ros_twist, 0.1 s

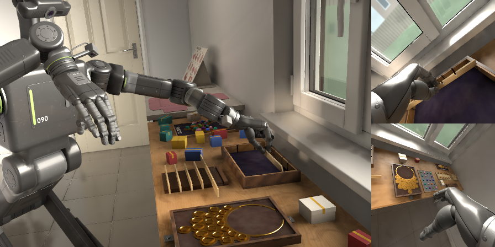R 486 -131 257, 0 0 -100, 100 0 0, 96, tips 15 -12 123, 21 106 124, 4 106 125, -13 107 122, -28 104 102. L 622 399 57, 23 21 -95, -69 -65 -31, 0, tips 16 -41 124, 23 -55 126, 7 -55 125, -10 -43 56, -22 -42 51. Base. Camera 1087 -566 466, -60 75 -28, 79 61 -8

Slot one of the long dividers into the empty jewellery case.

right_twist: {linear: {x: 0.000, y: 0.000, z: 0.000}, angular: {x: 0.00, y: 0.00, z: 0.00}}
right_gripper: {position: 0.096}
right_thumb: {thumb_x: 0.000, thumb_y: 0.000, thumb_z: 0.000}
right_index: {index_x: 0.000, index_y: 0.000, index_z: 0.000}
right_middle: {middle_x: 0.000, middle_y: 0.000, middle_z: 0.000}
right_ring: {ring_x: 0.000, ring_y: 0.000, ring_z: 0.000}
right_little: {little_x: 0.000, little_y: 0.000, little_z: 0.000}
left_twist: {linear: {x: 0.015, y: 0.005, z: -0.005}, angular: {x: -0.04, y: -0.04, z: 0.04}}
left_gripper: {position: 0.000}
left_thumb: {thumb_x: 0.000, thumb_y: 0.000, thumb_z: 0.000}
left_index: {index_x: 0.000, index_y: 0.000, index_z: 0.000}
left_middle: {middle_x: 0.000, middle_y: 0.000, middle_z: 0.000}
left_ring: {ring_x: 0.000, ring_y: 0.000, ring_z: 0.000}
left_little: {little_x: 0.000, little_y: 0.000, little_z: 0.000}
cmd_vel: {linear: {x: 0.000, y: 0.000}, angular: {z: 0.00}}
